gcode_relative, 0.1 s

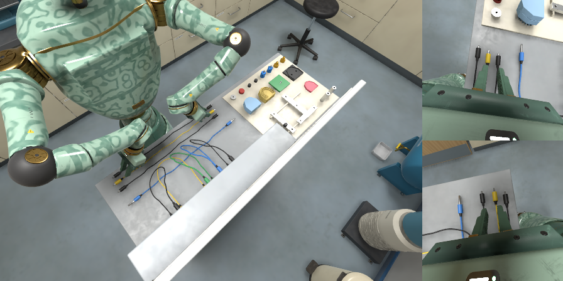R 345 -205 59, 6 -59 -81, -100 -7 -2, 22. L 345 217 59, 8 60 -80, 100 -9 4, 21. Base. Camera 718 -128 855, -29 31 -91, 67 75 4

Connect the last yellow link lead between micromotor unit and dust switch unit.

T1 G91 G1 X-1.6 Y-0.6 Z-1.9 A0.1 B0.2 C-0.6 S21.6
T2 G91 G1 X-1.8 Y0.4 Z-1.7 A0.1 B0.1 C0.5 S21.5
